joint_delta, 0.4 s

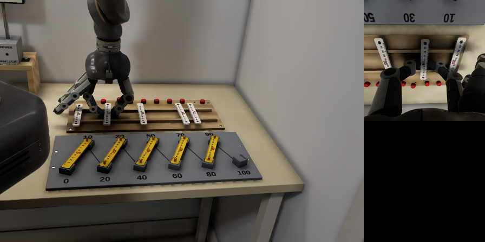R joints -6 48 10 106 -21 32 -109, 564 133 24, -1 2 -100, -58 81 2, 15, tips 0 -21 176, 30 124 157, 0 18 178, -30 121 161. Torso joints 784. Camera -144 -406 520, 79 35 -50, 45 -89 10

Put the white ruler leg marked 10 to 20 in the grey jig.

R495466491522524511499485t500504499i500490508m500494498r500496503
